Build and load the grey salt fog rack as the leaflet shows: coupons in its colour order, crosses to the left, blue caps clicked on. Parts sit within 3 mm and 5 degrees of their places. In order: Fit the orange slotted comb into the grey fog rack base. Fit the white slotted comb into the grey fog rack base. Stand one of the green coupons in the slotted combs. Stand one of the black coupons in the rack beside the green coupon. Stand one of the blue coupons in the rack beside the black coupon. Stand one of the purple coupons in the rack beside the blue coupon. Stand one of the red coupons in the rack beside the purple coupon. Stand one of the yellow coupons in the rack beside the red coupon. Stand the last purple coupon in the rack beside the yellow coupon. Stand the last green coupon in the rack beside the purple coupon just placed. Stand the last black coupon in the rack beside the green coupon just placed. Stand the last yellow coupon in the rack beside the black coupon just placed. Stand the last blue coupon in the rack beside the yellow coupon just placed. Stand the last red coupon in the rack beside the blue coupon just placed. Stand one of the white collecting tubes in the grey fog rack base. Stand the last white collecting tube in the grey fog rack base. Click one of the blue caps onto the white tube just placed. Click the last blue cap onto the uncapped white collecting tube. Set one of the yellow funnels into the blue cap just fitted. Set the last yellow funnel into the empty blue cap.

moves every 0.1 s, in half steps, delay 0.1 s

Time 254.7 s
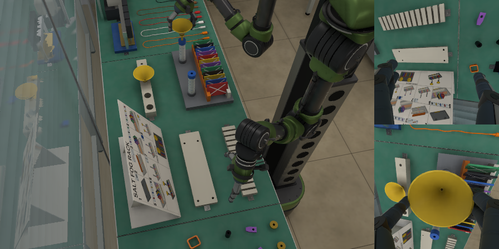C556 R491763563486599493590516540081t500448645i512547646m488548646e574751524 L535760373484596523499523403126t500575645i512426647m488426647e601751421

hold
hold
R504514499
R504528499
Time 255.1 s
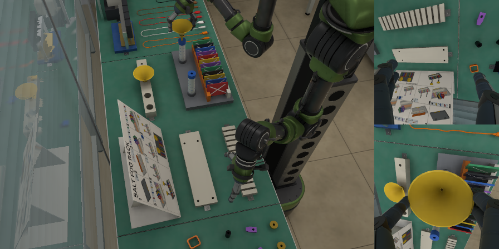C556 R491764563485599493590516540081t500448645i512547646m488548646e574751524 L535760373484596523499523403126t500575645i512426647m488426647e601751421

R504536499
R502534500
R502526500
R502516500
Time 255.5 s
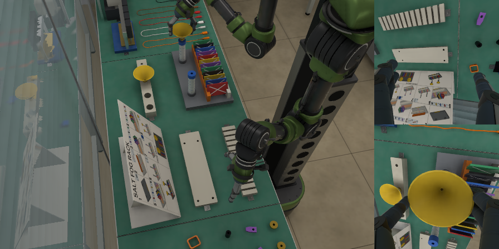C556 R492770563486599493590516540081t500448645i512547646m488548646e576750522 L535760373484596523499523403126t500575645i512426647m488426647e601751421

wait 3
R502500500t500501500i500499500
Ri500499500m500499500
R504502501t500499500i500501500m500501500
Rt500498500i500503500m500503500
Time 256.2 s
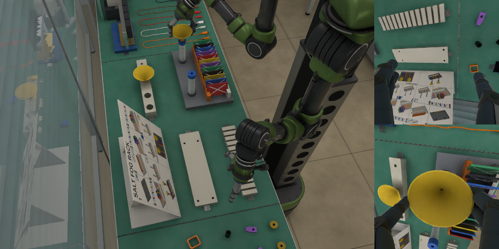C556 R492772563485599493590516540082t500448645i512547646m488548646e577750522 L535760373484596523499523403126t500575645i512426647m488426647e601751421

Rt500497500i500504500m500504500
Rt500496500i500505500m500505500
Rt500489500i500513500m500512500
Rt500484500i500518500m500517500
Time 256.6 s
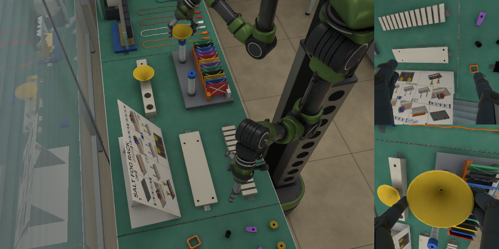C556 R492772563486599493590516540091t500444645i512551646m488552646e577750521 L535760373484596523499523403126t500575645i512426647m488426647e601751421

Rt500488500i500515500m500514500
Rm500508500
hold
R506486503
